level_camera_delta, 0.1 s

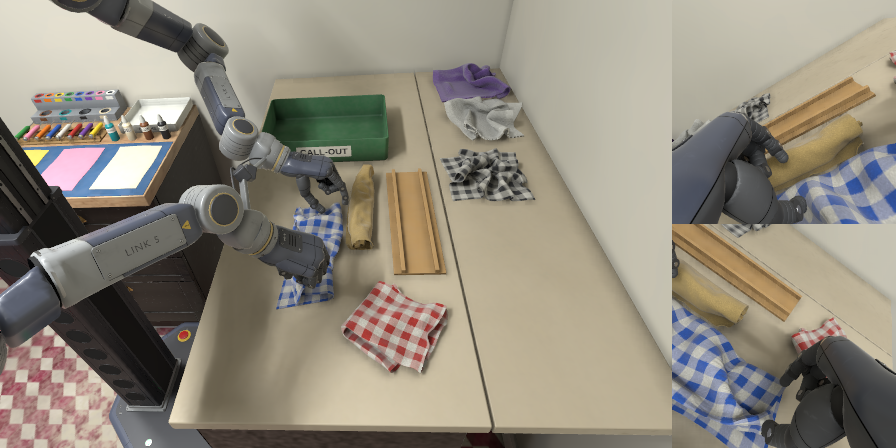R -97 574 471, -7 99 15, 100 6 6, 24, tips 15 19 124, 15 74 125, 6 43 75, -10 40 66, -21 39 60. L -48 594 676, 36 92 -16, -93 37 -1, 24, tips 15 -19 124, 15 -74 126, 7 -43 74, -10 -40 66, -22 -39 59. Base. Camera 641, -5 70 72, 100 7 0

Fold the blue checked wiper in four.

R504500501500500501501t500500500i500500500m500501500r500500500l500500500 L501507500500500500499t500500500m500500500r500500500l500500500 B500500500
